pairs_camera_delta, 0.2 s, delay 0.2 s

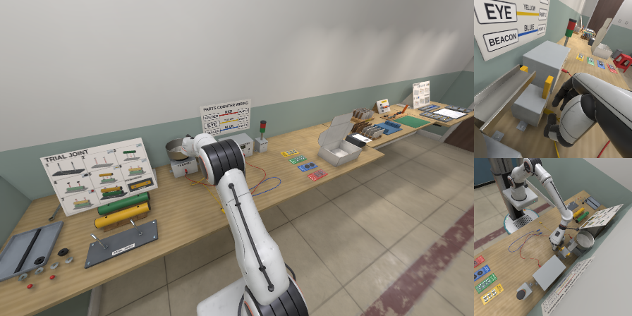R -155 34 1035, -16 55 82, 89 -28 37, 8, tips 24 46 154, 25 88 157, 9 62 105, -14 58 92, -31 56 83. Base. Camera 707, 0 -80 -61

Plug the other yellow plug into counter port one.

position x=+8 y=+3 z=-33 rotation rx=+0.3 ry=-6.8 rz=-10.1 grip=-1 thumb thumb_x=+0 thumb_y=+0 thumb_z=+0 index index_x=+1 index_y=+0 index_z=+0 middle middle_x=+0 middle_y=+0 middle_z=+0 ring ring_x=+0 ring_y=-1 ring_z=+2 little little_x=+1 little_y=+0 little_z=+1 | base forward=+0 left=+0 turn_left=+0.0
